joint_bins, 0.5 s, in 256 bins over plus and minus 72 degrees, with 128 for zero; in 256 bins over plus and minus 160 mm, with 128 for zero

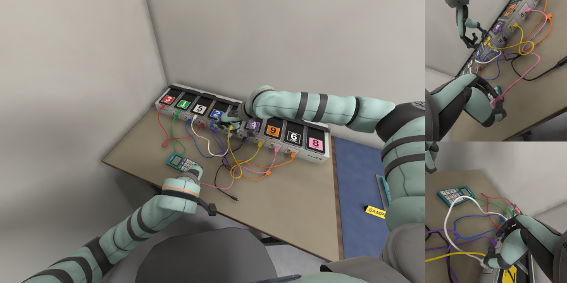R joints 72 63 -71 108 86 -51 21, 514 -134 875, 5 -3 -100, 57 82 0, 14, tips 14 21 91, 14 58 91, 6 36 63. L joints 27 11 -52 130 42 -136 87, 341 7 832, 4 10 -99, -94 34 0, 3, tips 15 -28 90, 15 -49 92, 5 -38 54. Torso joints 219. Base. Head -9 46. Camera 152 -13 1331, 57 -10 -82, -15 -99 2

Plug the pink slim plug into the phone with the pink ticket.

127 129 128 129 128 129 128 45 128 128 128 128 128 128 128 128 128 128 127 127 128 128 127 128 1 128 128 128 128 128 128 128 128 128 128 124 120 125 128 128
